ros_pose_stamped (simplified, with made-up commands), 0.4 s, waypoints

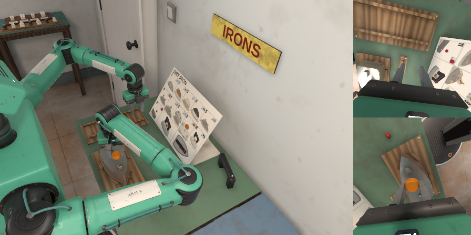R 369 58 107, 1 0 -100, -96 28 -1, 36. L 548 232 139, 0 1 -100, 100 -2 0, 39. Base. Camera 201 -642 936, 41 62 -67, 85 -52 4
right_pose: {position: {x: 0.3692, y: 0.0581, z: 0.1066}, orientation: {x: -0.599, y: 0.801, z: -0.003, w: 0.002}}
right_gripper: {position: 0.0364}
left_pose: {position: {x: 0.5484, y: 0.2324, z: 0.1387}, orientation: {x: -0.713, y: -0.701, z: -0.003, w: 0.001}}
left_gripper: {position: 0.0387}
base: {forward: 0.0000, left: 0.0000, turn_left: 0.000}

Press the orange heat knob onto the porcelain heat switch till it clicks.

right_pose: {position: {x: 0.3677, y: 0.0820, z: 0.0873}, orientation: {x: -0.599, y: 0.801, z: 0.000, w: 0.005}}
right_gripper: {position: 0.0245}
left_pose: {position: {x: 0.5484, y: 0.2316, z: 0.1389}, orientation: {x: -0.713, y: -0.701, z: -0.003, w: 0.001}}
